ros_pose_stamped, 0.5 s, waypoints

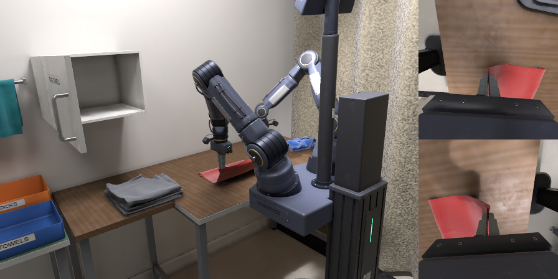R 432 -127 117, 0 0 -100, -100 0 0, 3. L 433 130 117, 1 0 -100, 100 -1 1, 3. Base. Camera -707 957 665, 80 -53 -28, -57 -82 -6
right_pose: {position: {x: 0.4316, y: -0.1274, z: 0.1168}, orientation: {x: 0.705, y: -0.709, z: -0.001, w: 0.001}}
right_gripper: {position: 0.0032}
left_pose: {position: {x: 0.4334, y: 0.1302, z: 0.1174}, orientation: {x: 0.709, y: 0.705, z: 0.003, w: 0.002}}
left_gripper: {position: 0.0026}
base: {forward: 0.0000, left: 0.0000, turn_left: 0.000}

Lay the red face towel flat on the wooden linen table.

right_pose: {position: {x: 0.3850, y: -0.1271, z: 0.0781}, orientation: {x: 0.705, y: -0.709, z: -0.001, w: 0.002}}
right_gripper: {position: 0.0000}
left_pose: {position: {x: 0.3869, y: 0.1302, z: 0.0781}, orientation: {x: 0.709, y: 0.705, z: 0.003, w: 0.001}}
left_gripper: {position: 0.0000}
base: {forward: -0.0001, left: 0.0001, turn_left: 0.000}
